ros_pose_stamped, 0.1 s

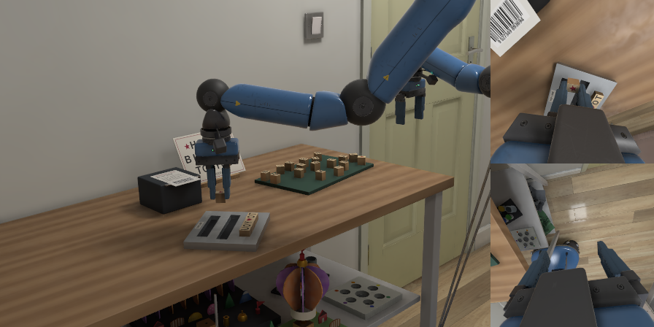R 549 -291 98, 0 0 -100, 0 -100 0, 94. L 489 554 71, 0 -1 -100, -70 -71 1, 21. Base. Camera -536 1363 505, 73 -63 -27, -66 -75 -4
right_pose: {position: {x: 0.5494, y: -0.2908, z: 0.0977}, orientation: {x: -1.000, y: 0.000, z: 0.000, w: 0.000}}
right_gripper: {position: 0.0940}
left_pose: {position: {x: 0.4894, y: 0.5536, z: 0.0709}, orientation: {x: 0.925, y: -0.380, z: 0.000, w: 0.005}}
left_gripper: {position: 0.0215}
base: {forward: 0.0000, left: 0.0000, turn_left: 0.000}

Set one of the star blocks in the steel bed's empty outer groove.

right_pose: {position: {x: 0.5495, y: -0.2912, z: 0.0976}, orientation: {x: -1.000, y: 0.000, z: 0.000, w: 0.000}}
left_pose: {position: {x: 0.4854, y: 0.5756, z: 0.0625}, orientation: {x: 0.900, y: -0.436, z: -0.001, w: 0.001}}
left_gripper: {position: 0.0005}
base: {forward: 0.0002, left: -0.0001, turn_left: 0.000}
